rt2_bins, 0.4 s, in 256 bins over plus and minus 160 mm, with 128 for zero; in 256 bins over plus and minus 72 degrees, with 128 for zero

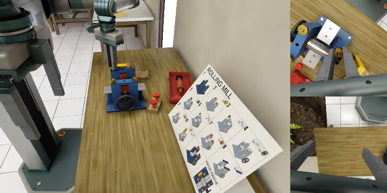R 368 -477 1139, 0 0 -100, 0 100 0, 128. L 425 -3 987, -1 0 -100, -78 62 1, 21. Base. Camera 593 -789 1424, -1 79 -62, 100 2 0

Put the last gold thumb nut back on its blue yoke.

0 128 128 128 128 128 128 0 128 129 127 128 128 128 232 128 128 128
